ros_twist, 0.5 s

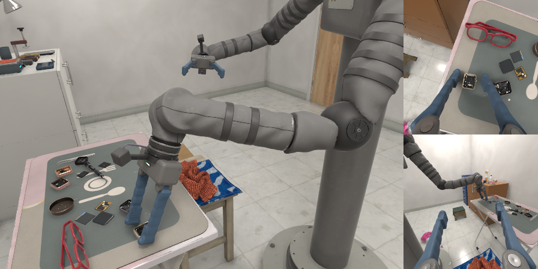R 504 -135 908, -9 99 -7, 99 10 13, 124. L 602 445 722, 33 29 -90, 65 -76 0, 54. Camera 417 857 1128, 10 -90 -43, -100 -8 -6

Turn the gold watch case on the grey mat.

right_twist: {linear: {x: 0.000, y: 0.000, z: 0.000}, angular: {x: 0.00, y: 0.00, z: 0.00}}
right_gripper: {position: 0.124}
left_twist: {linear: {x: 0.000, y: 0.000, z: 0.000}, angular: {x: 0.00, y: 0.00, z: -0.02}}
left_gripper: {position: 0.030}
